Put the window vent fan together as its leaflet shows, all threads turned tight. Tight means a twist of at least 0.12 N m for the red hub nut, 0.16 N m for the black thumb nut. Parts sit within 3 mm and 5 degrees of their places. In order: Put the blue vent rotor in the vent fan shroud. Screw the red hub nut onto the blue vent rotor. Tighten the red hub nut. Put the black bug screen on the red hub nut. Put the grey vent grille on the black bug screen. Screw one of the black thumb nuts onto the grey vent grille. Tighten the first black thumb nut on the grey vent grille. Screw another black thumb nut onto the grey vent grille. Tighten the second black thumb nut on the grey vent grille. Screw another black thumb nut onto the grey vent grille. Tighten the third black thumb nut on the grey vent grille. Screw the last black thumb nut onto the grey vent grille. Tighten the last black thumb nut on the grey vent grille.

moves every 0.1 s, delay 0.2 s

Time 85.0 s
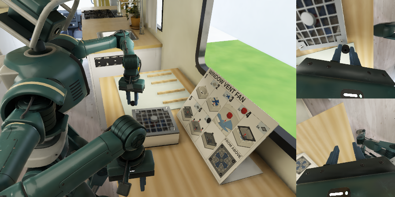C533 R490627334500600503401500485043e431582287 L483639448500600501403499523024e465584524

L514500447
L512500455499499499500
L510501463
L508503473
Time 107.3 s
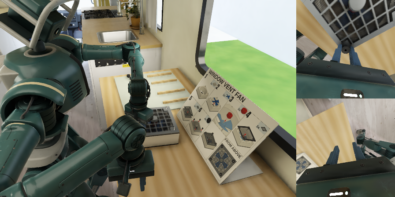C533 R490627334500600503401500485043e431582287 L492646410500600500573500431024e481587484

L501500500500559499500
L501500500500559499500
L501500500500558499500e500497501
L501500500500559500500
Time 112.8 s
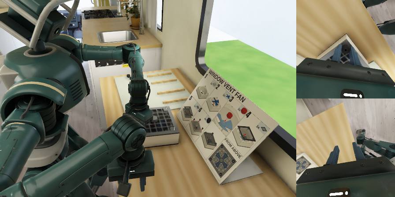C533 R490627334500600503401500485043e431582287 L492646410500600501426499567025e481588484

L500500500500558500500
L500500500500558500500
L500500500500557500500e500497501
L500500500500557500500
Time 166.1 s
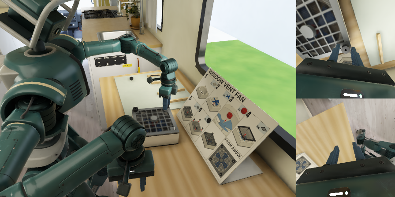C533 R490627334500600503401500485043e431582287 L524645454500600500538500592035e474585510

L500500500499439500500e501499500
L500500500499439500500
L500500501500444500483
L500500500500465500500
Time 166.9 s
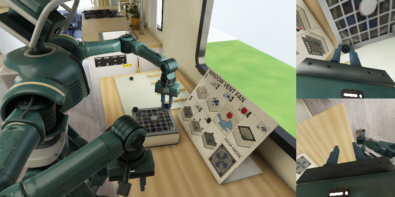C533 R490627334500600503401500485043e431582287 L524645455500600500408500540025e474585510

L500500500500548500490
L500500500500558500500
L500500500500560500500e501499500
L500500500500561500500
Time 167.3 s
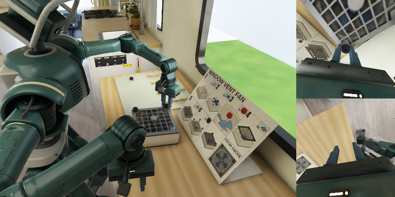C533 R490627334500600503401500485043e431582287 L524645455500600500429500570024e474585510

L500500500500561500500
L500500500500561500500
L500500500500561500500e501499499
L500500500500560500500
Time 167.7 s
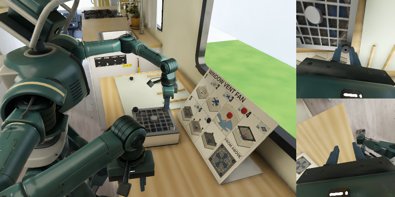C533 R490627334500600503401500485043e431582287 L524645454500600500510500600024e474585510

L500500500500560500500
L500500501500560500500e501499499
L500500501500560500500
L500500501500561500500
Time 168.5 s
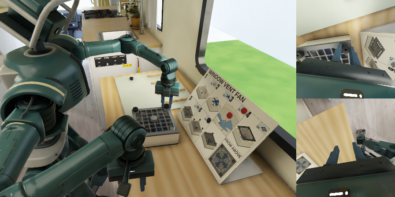C533 R490627333500600503401500485043e431582287 L523646454500600500595500468024e474585510

L501500501500561500500
L501500500500561499500
L501500500500560499500e501499499
L501500500500560500500
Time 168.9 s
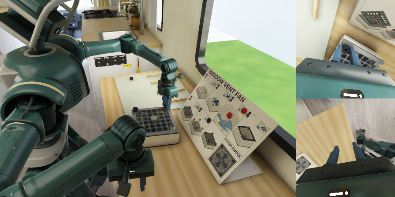C533 R490627333500600503401500485043e431582287 L523646454500600500534500406024e474585510

L501500500500557499510
L501500500500536499500
L500500500500513500500
hold
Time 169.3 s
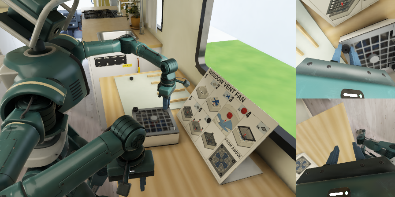C533 R490627334500600503401500485043e431582287 L523646455500600500458500409024e474586510

hold
hold
L500501500500475500500e501497499
L500500500500450500500
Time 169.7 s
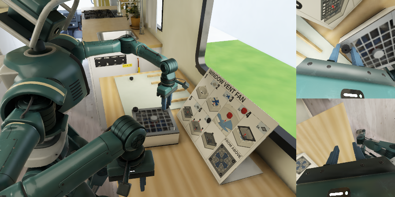C533 R490627334500600503401500485043e431582287 L524646455500600500440500420034e474586510

L500500500500440500500
L500500500500440500500
L500500500500440500500e501498499
L500500500500439500500
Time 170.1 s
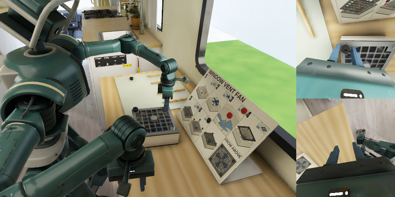C533 R490627334500600503401500485043e431582287 L523646455500600500505500400034e474586510

L500500500500439500500
L500500500500440500500e500500500
L500500500500440500500
L500500500500440500500e501498499
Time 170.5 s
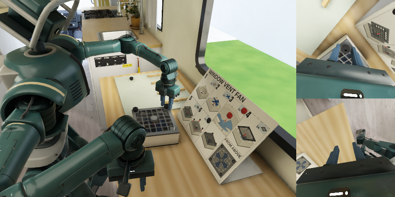C533 R490627334500600503401500485043e431582287 L524646455500600500581500442034e474586510

L500500500500440500500
L500499500500439500500
L500500500500439500500e500499500
L500501500500439500500
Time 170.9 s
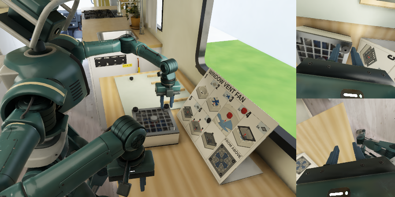C533 R490627334500600503401500485043e431582287 L524646454500600500596500527034e474585510

L500500500500440500500
L500500500500440500500e500498501
L500500500500440500500
L500500500500440500500
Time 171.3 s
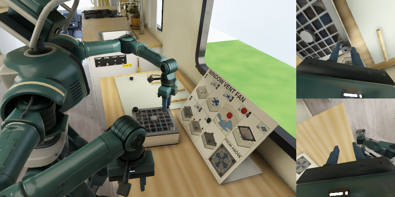C533 R490627334500600503401500485043e431582287 L524646455500600500539500592034e474586510

L500500500499440500500
L500500500499440500500e500498501
L500500500500439500500
L500499500500443500484
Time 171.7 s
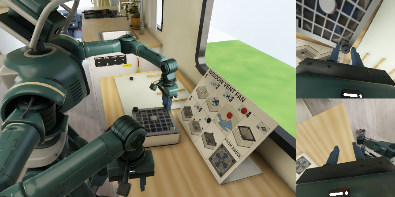C533 R490627334500600503401500485043e431582287 L524646455500600500463500593034e474586510

L500500500500465500500
L500500500500487500500
hold
L500500500500504500500
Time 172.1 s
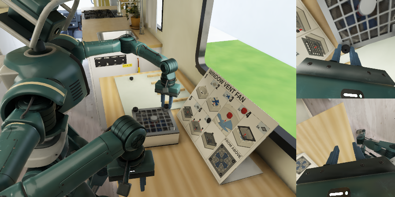C533 R490627334500600503401500485043e431582287 L524646455500600500409500541025e474585510

L500500500500525500500
L500500500500548500490e501498499
L500500500500558500500
L500500500500560500500
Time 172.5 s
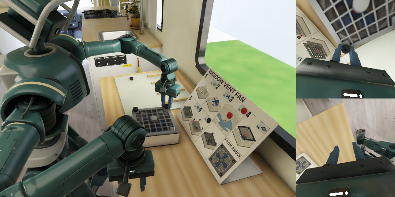C533 R490627334500600503401500485043e431582287 L524646455500600500421500562025e474586510

L500500500500561500500e501499499
L500500500500561500500
L500500500500561500500
L500501500500560499500e500499501
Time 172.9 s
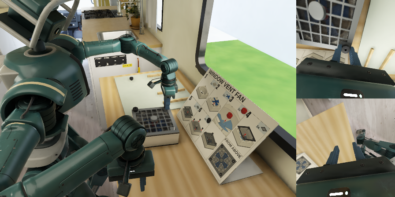C533 R490627334500600503401500485043e431582287 L524646454500600500499500600025e474585510

L500501500500560499500
L500501500500560500500
L500501500500561500500
L500501500500561500500e500499500
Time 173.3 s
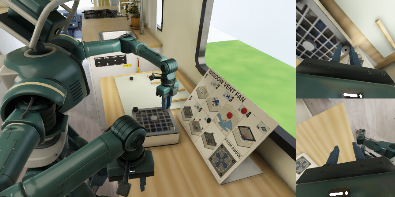C533 R490627333500600503401500485043e431582287 L524646454500600500577500563025e474585510

L500501501501560500500
L500501501500560500500
L500501501500561500500e501499499
L500501500500561499500
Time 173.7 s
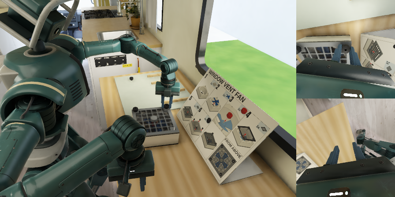C533 R490627333500600503401500485043e431582287 L524646454500600500598500479025e474585510

L500501500500561499500
L500501500500561500500
L501501500500561500500e500499500
L501501500500560500500
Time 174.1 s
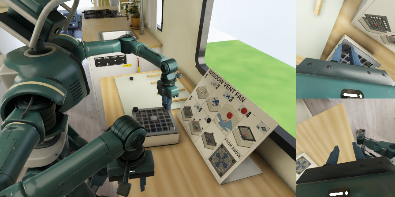C533 R490627334500600503401500485043e431582287 L523646454500600500554500416025e474585510

L501501500500561500500
L501501500500557500510e500499500
L500501500500535500500
L500500500500513500500
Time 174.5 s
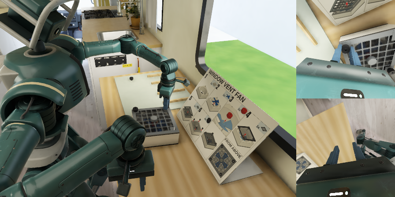C533 R490627334500600503401500485043e431582287 L523646455500600500457500409025e474586510

hold
hold
hold
L500500500500475500500
L500500500500450500500
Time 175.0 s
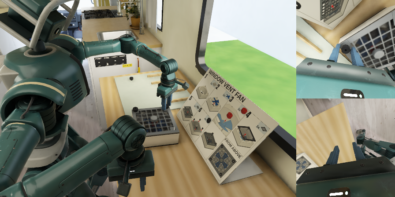C533 R490627334500600503401500485043e431582287 L523646455500600500439500421035e474585510

L500500500500441500500e501499499
L500500500500441500500
L500500500500440500500
L500500500500440500500e501499499
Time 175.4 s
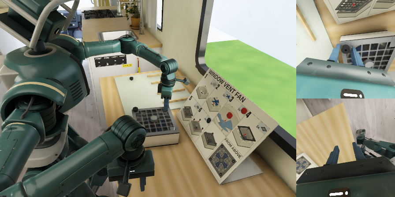C533 R490627334500600503401500485043e431582287 L523646455500600500482500402035e474586510

L500500500500441500500
L500500500500440500500
L500500500500441500500e501499499
L500500500500440500500
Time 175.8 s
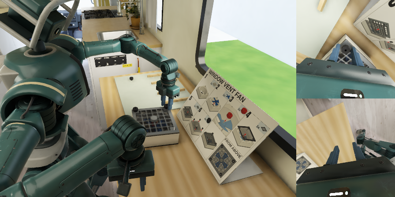C533 R490627334500600503401500485043e431582287 L524646455500600500573500431035e474585510

L500500500500440500500
L500500500500441500500e500501500
L500500500500441500500
L500500500500441500500e501498499
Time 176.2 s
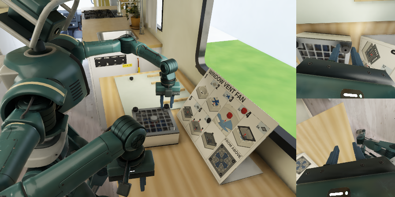C533 R490627334500600503401500485043e431582287 L524646455500600500599500513035e474586510

L500501500500440500500
L500500500500440500500
L500500500500441500500e500499500
L500500500500440500500
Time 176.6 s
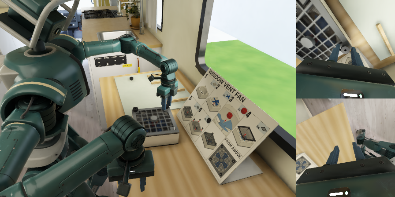C533 R490627334500600503401500485043e431582287 L524646455500600500553500585035e474585510

L500500500499440500500
L500500500499440500500e500498501
L500500500500440500500
L500499499500441500500
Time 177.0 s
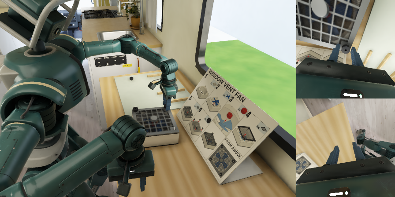C533 R490627333500600503401500485043e431582287 L524646454500600500468500595035e474586510

L500500500500441500500
L500500501500440500500e501497500
L500500500500441500500
L500500499500445500483
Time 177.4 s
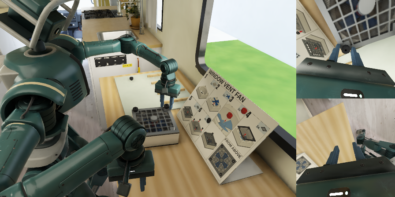C533 R490627334500600503401500485043e431582287 L524646454500600500406500535035e474586510

L500501500500465500500
L500500500500486500500
hold
hold
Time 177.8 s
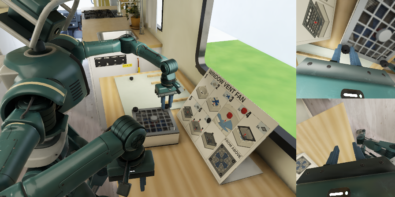C533 R490627334500600503401500485043e431582287 L524646454500600500406500466025e474585510

hold
L500500500500525500490
L500500500500549500500e500497501
L500500500500558500500
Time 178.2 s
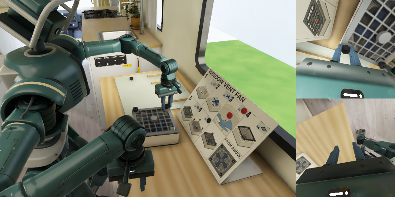C533 R490627334500600503401500485043e431582287 L524646454500600500407500464025e474585510

L500500500500558500500
L500500500500558500500
L500500500500559500500e500498501
L500500500500559500500
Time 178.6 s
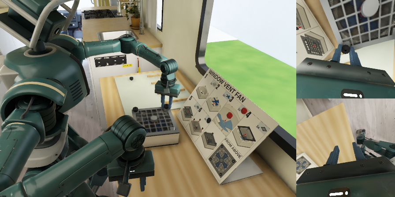C533 R490627334500600503401500485043e431582287 L523646454500600500412500547025e474585510

L500500500500559500500
L500500500500559500500
L500500500500559500500e501499499
L500500500500559500500
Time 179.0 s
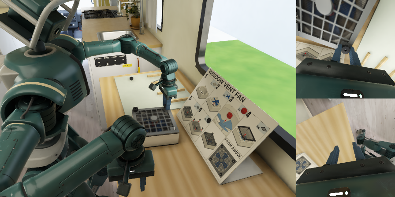C533 R490627334500600503401500485043e431582287 L523646454500600500469500595025e474585510

L500500500500558500500
L500500500500558500500e501499499
L500500500500558500500
L500500500500559500500
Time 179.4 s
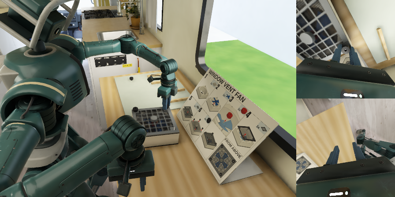C533 R490627334500600503401500485043e431582287 L523646455500600500561500579025e474586510

L500500500500559500500e501498499
L500500500500558500500
L500500500500559500500
L500500500500559500500
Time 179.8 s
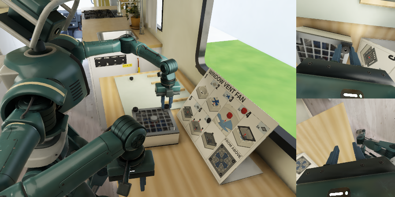C533 R490627334500600503401500485043e431582287 L524646455500600500599500515025e474585510

L500500500500559500500e500499500
L500500500500558500500
L500500500500559500500
L500500500500559500500e500499500
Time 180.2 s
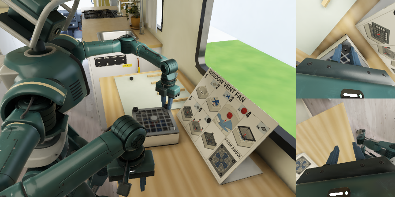C533 R490627334500600503401500485043e431582287 L524646455500600500567500426025e474586510

L500500500500558500500
L500500500500558500500
L500500500500556500500
L500500500500540499500e499498502
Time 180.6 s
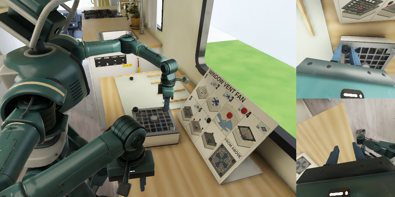C533 R490627334500600503401500485043e431582287 L524646455500600500498500400025e474585510

L500500500500522499510
L500500500500509500500
L500500500500503500500
hold
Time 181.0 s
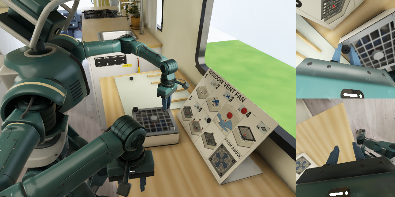C533 R490627334500600503401500485043e431582287 L524646454500600500441500420029e474585510

hold
hold
L500500500500475500500
L500500500500451500500
L500500501500442500500e501498499
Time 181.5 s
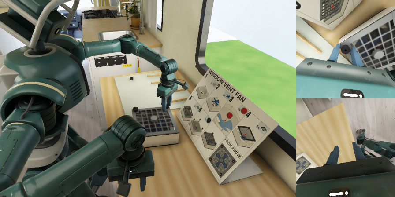C533 R490627334500600503401500485043e431582287 L524646454500600500440500420035e474586510

L500500501500441500500
L500500500500440500500
L500500499500440500500e499500501
L500500500500441500500
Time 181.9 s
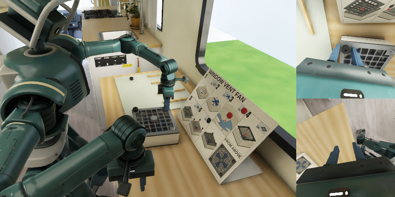C533 R490627334500600503401500485043e431582287 L524646455500600500514500401035e474585510

L500500500500441500500
L500500500500440500500e500499500
L500500500500440500500
L500500500500441500500e500498500
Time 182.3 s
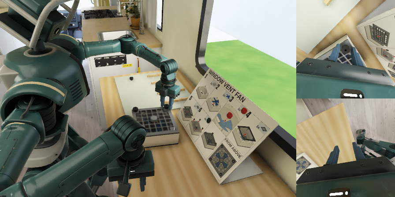C533 R490627334500600503401500485043e431582287 L524646455500600500585500448035e474586510

L500500500499441500500
L500500500499440500500
L500500500500440500500e500499500
L500500500500440500500
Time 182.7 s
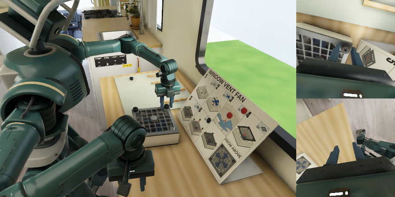C533 R490627334500600503401500485043e431582287 L524646455500600500597500523035e474586510

L500500500500441500500
L500500500500441500500e500499500
L500500500500440500500
L500500500499440500500
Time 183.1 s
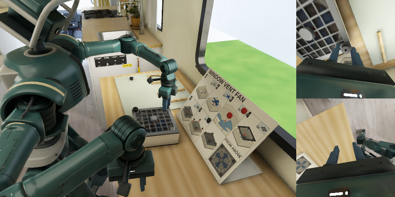C533 R490627333500600503401500485043e431582287 L524646454501600500544500590035e474586510

L500500500499441500500e500498501
L500500500500441500500
L500500500500441500500
L500500500500441500500
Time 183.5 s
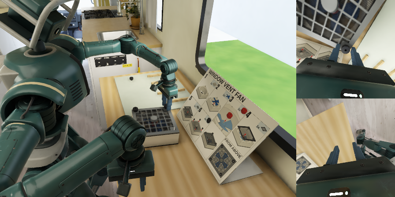C533 R490627333500600503401500485043e431582287 L524646455500600500458500591035e474585510

L500500500500441500500e500498500
L500500500499440500500
L500500500499444500486
L500500500500465500500
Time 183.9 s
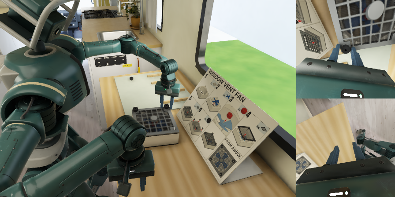C533 R490627334500600503401500485043e431582287 L524646455500600501401500515035e474585510

L500500500
hold
L500500500500500500500
L500500500500500500493
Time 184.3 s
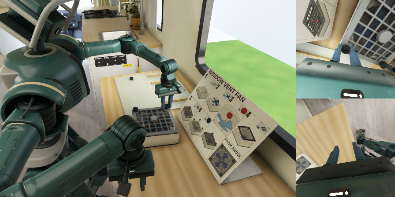C533 R490627334500600503401500485043e431582287 L524646455500600500407500462025e474586510

L500500500500500500504
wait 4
L500500500500524500500e500497500
L500500500500547500500
L500500500500556500500
L500500500500557500500e501499499
